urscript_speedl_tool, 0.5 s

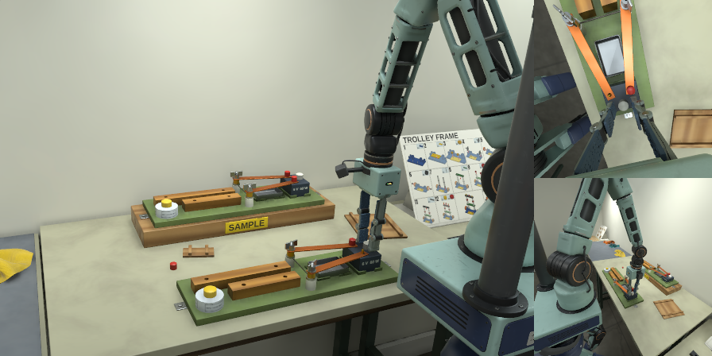R 257 544 1093, 0 100 0, -41 0 91, 33. Base. Camera 627, 1 35 94, 100 -4 0

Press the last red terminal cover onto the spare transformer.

speedl(in_tool([0.017, 0.007, -0.066, 0.00, 0.00, -0.01]), a=5)
rq_move(193)
set_base([0.000, 0.000, 0.000])
